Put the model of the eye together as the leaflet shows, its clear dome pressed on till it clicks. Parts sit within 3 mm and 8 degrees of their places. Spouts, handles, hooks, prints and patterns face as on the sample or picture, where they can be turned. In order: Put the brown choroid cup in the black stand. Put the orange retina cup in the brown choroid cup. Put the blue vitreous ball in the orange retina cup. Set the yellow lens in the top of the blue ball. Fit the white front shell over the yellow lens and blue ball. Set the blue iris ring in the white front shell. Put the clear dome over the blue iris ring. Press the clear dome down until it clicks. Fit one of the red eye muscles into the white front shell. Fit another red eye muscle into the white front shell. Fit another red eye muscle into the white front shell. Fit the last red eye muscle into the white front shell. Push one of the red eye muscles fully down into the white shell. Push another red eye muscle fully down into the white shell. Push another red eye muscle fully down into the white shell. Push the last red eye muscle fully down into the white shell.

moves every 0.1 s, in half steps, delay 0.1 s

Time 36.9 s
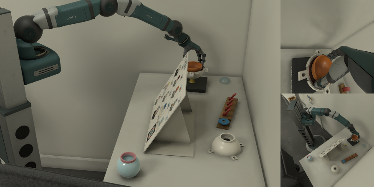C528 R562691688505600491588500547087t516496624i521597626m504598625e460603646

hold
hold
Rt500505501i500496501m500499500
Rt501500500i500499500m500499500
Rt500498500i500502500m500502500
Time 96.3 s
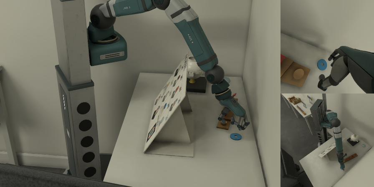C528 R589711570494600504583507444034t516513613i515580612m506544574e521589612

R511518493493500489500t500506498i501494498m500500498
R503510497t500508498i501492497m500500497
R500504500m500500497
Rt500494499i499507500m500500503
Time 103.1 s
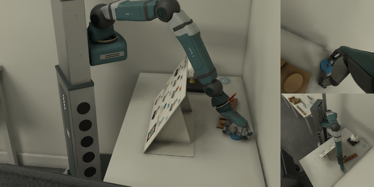C528 R593722568499600500583501444025t516519606i517575607m506544567e523599611

hold
R500498500m500501498
R500492500
R500486500
R500482500
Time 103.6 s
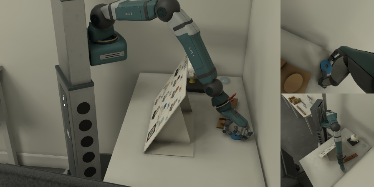C528 R593721568499600501583501444025t516519606i517574608m506545564e523598611

R500482500
R501486502
R500492500
hold
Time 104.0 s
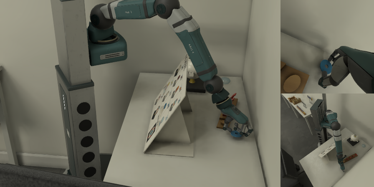C528 R593718568499600501583501444025t516519606i517574608m506545564e522595612

hold
hold
R501496502
R501486504
R501466512500498500500
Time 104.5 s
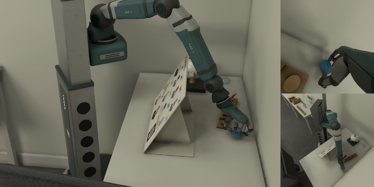C528 R593717568499600501583501444025t516519606i517574608m506545564e522594612

R503446528500496500500
R510434559500490500500
R513432588501486502500
R514438604501482502500
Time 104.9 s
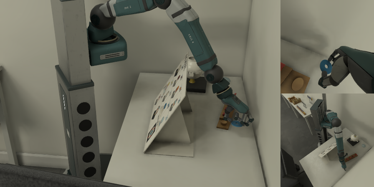C528 R594705578499600500586501449025t516519606i517574608m506545564e521582619

R510446613500482500500
R505452619500482500500
R501456620501480502500
R497462621501480502500
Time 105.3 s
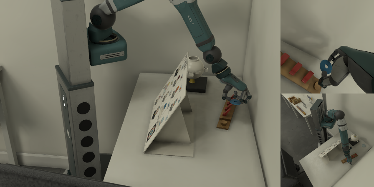C528 R595694601499600500592501461025t516519606i517574608m506545564e519569632

R492466622500480500500
R485466622500480500500
R481468621501478502500
R475472621501478502500
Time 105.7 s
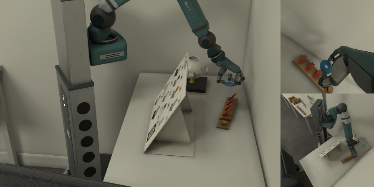C528 R593686627499600500597501476025t516519606i517574608m506545564e515560644

R468474620502478499500
R462474620502478499500
R455476618501476502500
R448478615501476502500
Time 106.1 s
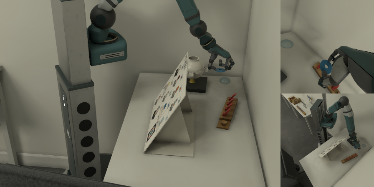C528 R585680651499600500600501493025t516519606i517574608m506545564e508552655

R443482613502476499500
R436486610502476499500
R433490605501474502500
R435498590501478502500
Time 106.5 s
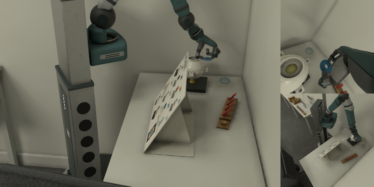C528 R572676674500600499599500511025t516519606i517574608m506545564e500547664

R443508573502482501500
R464512545502488499500
R485512523
hold
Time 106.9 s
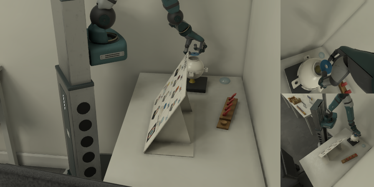C528 R562678686500600499597500523025t516519606i517574608m506545564e498546668

R499502504501500502500
hold
R500500500
hold
